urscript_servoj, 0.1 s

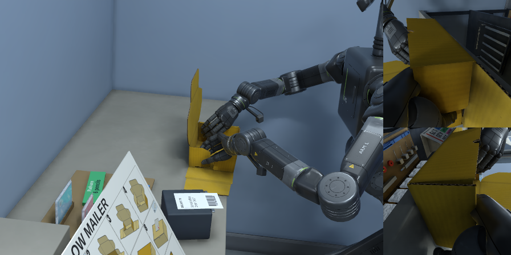R joints 47 49 -60 111 50 -37 -43, 517 -123 848, 70 0 -71, 5 100 5, 33, tips 15 22 125, 21 71 125, 4 71 125, -13 72 122, -27 74 109. L joints 41 44 -51 109 63 -38 -72, 517 97 850, 77 -14 -63, 18 98 1, 0, tips 15 -39 124, 20 -53 125, 5 -51 125, -12 -49 121, -27 -49 109. Torso joints 264. Base. Camera 514 1469 1502, 4 -93 -37, -99 -8 8
servoj([0.8234, 0.8630, -1.0387, 1.9455, 0.8697, -0.6375, -0.7530]) # right
rq_move(167) # right
set_thumb([0.015, 0.022, 0.125]) # right
set_index([0.021, 0.071, 0.125]) # right
set_middle([0.004, 0.071, 0.125]) # right
set_ring([-0.013, 0.072, 0.122]) # right
set_little([-0.027, 0.074, 0.109]) # right
servoj([0.7214, 0.7747, -0.8930, 1.8966, 1.0999, -0.6718, -1.2618]) # left
rq_move(255) # left
set_thumb([0.015, -0.039, 0.124]) # left
set_index([0.020, -0.053, 0.125]) # left
set_middle([0.005, -0.051, 0.125]) # left
set_ring([-0.012, -0.049, 0.121]) # left
set_little([-0.027, -0.049, 0.109]) # left
set_torso([0.264])
set_base([0.000, 0.000, 0.0000])

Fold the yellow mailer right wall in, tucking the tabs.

servoj([0.7936, 0.8703, -1.0520, 1.9279, 0.8404, -0.5900, -0.7811]) # right
rq_move(168) # right
set_middle([0.004, 0.071, 0.124]) # right
set_ring([-0.013, 0.071, 0.121]) # right
servoj([0.7162, 0.7785, -0.8938, 1.8928, 1.1139, -0.6575, -1.2792]) # left
set_thumb([0.017, -0.054, 0.119]) # left
set_index([0.020, -0.046, 0.122]) # left
set_middle([0.005, -0.047, 0.123]) # left
set_ring([-0.012, -0.046, 0.120]) # left
set_little([-0.026, -0.047, 0.108]) # left
set_torso([0.263])
set_base([0.000, 0.000, 0.0001])
